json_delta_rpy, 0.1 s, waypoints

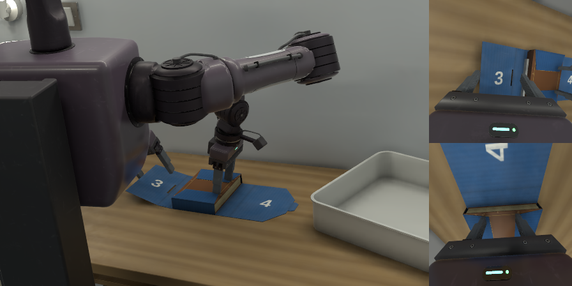R 473 -169 44, 4 20 -98, -99 16 -1, 65. L 510 29 51, 29 -30 -91, -16 -95 27, 92. Base. Camera -987 -602 802, 88 27 -39, 25 -96 -9

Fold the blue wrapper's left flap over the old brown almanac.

{"right": {"position": {"x": -1.9, "y": 0.7, "z": -4.9}, "rotation": {"roll": 0.4, "pitch": 0.5, "yaw": 0.1}}, "left": {"position": {"x": -4.8, "y": -8.8, "z": 33.2}, "rotation": {"roll": -17.3, "pitch": 2.5, "yaw": -0.4}, "grip": 0.82}, "base": {"forward": 0.5, "left": 0.0, "turn_left": 0.0}}
